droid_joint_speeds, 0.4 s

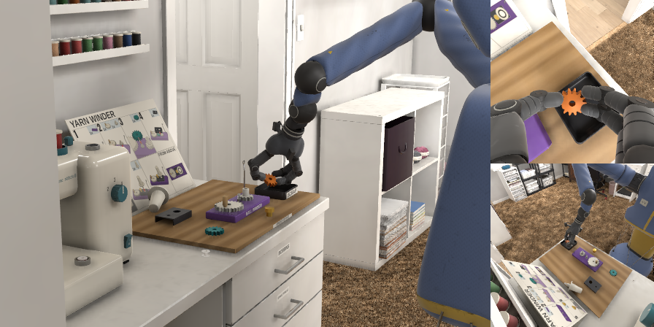R joints 124 30 -125 117 -64 -13 -71, 818 -161 840, 52 -9 -85, -41 -90 -15, 28, tips 0 -26 158, 15 24 159, -15 25 160. Torso joints 456. Camera -576 1587 1426, 63 -74 -23, -76 -65 0

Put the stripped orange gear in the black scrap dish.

[-0.02, -0.06, 0.00, -0.04, -0.04, -0.01, 0.09, 0.91, 0.000, 0.000, 0.000, 0.000, 0.000, 0.000, 0.000, 0.000, 0.000, 0.000]
